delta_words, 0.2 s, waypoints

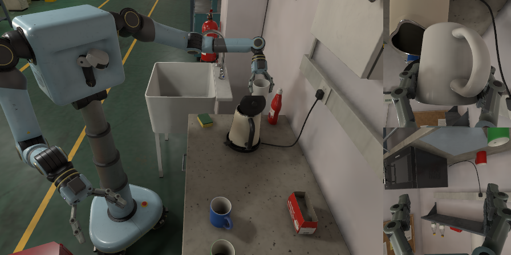R -225 606 345, 70 47 -54, 62 -1 79, 104. L 337 614 1035, 5 74 -67, 100 -7 0, 78. Camera 894, 0 63 78, 100 0 0

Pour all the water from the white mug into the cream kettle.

R left 1 near 1 tipaway 0 L left 6 up 2 away 2 tipaway 11 cw 1 tipright 11 close 9
